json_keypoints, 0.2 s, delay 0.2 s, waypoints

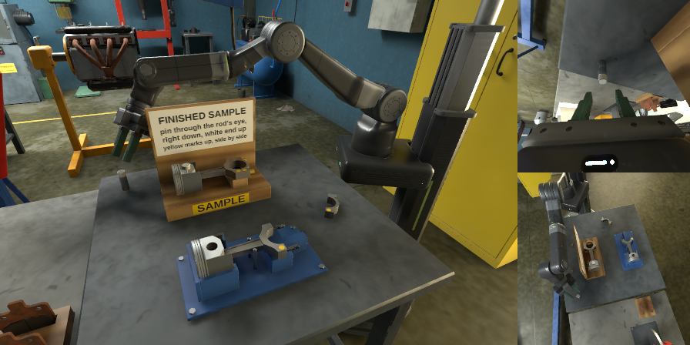R 816 387 107, 28 52 -81, -89 46 0, 42. Base. Camera 350 1003 465, 12 -85 -52, -99 -14 1
{"arm": {"points": [782.9, 324.6, 203.7, 843.7, 372.7, 106.9, 788.4, 401.7, 106.7]}, "base": [0.0, 0.0, 0.000]}

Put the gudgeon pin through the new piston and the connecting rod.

{"arm": {"points": [785.3, 329.2, 182.8, 846.0, 377.2, 86.0, 790.7, 406.3, 85.8]}, "base": [0.0, -0.1, 0.000]}
